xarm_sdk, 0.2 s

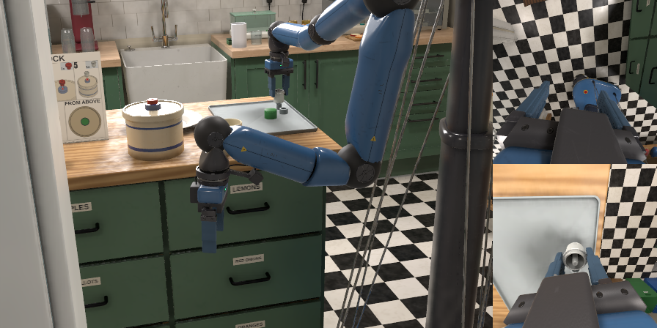R 443 -742 69, 2 -3 -100, -83 -56 0, 43. L 423 354 32, 4 2 -100, 9 -100 -1, 94. Base. Camera 109 1520 638, 19 -92 -35, -98 -19 -3
right.set_servo_cartesian([443.3, -742.3, 68.9, -179.9, -1.8, -55.8])
right.set_gripper_position(391)
left.set_servo_cartesian([423.2, 353.9, 32.1, -179.2, -2.3, 5.1])
left.set_gripper_position(850)
base.move(0.0, 0.0, 0.0)

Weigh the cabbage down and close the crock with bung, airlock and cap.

right.set_servo_cartesian([443.5, -742.4, 79.0, -179.9, -1.9, -55.8])
right.set_gripper_position(303)
base.move(0.0, -0.1, 0.0)
